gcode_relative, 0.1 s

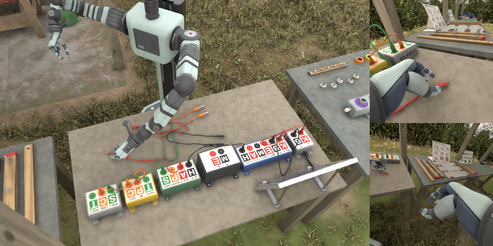R 350 -368 255, 5 53 -85, 99 -10 0, 14, tips 12 21 104, 13 58 105, 6 36 62, -8 34 55. L 622 82 40, 5 -70 -71, -100 -8 1, 14, tips 12 -20 105, 13 -58 105, 6 -36 62, -8 -34 55. Base. Camera 1078 703 1238, -52 -27 -81, -46 89 0

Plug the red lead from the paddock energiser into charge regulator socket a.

T1 G91 G1 X0.0 Y0.0 Z0.0 A0.0 B0.0 C0.0 S14.2
T2 G91 G1 X-0.2 Y-0.5 Z-0.9 A0.0 B0.0 C0.0 S16.2
T2 M100 (thumb) 0.0 2.1 0.0
T2 M100 (index) -0.1 -1.8 -0.1
